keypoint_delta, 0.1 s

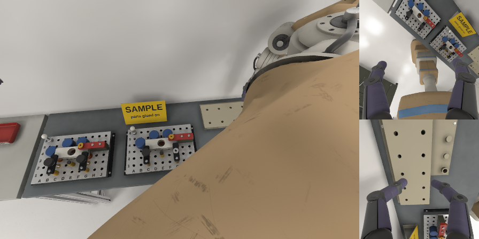R 283 595 414, 0 100 0, 3 0 -100, 46, tips 0 -32 146, 0 31 147. L -345 195 129, 0 100 0, 66 0 75, 126, tips 0 75 146, 0 -74 147. Base. Head -49 60. Camera 722, 0 87 50, 100 0 0

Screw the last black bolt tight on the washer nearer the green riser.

R560500530491500503510499495t500500500i500500500 L500500500500500500500500500
